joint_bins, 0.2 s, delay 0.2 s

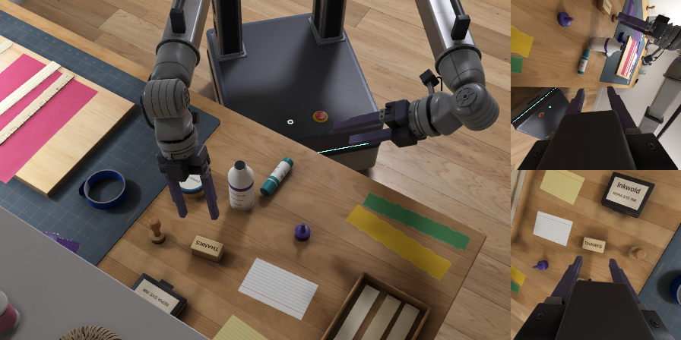R joints 19 174 174 12 -72 6, 842 -394 85, 35 9 -93, -41 -88 -23, 52. L joints -7 207 234 52 -108 0, 788 -102 168, -41 -70 -59, -7 -62 78, 44. Torso joints 579. Camera 1497 -409 1116, -57 11 -81, 21 98 -2

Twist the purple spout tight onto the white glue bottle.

120 133 133 128 125 67 166 128 128 128 128 128 128 139 128
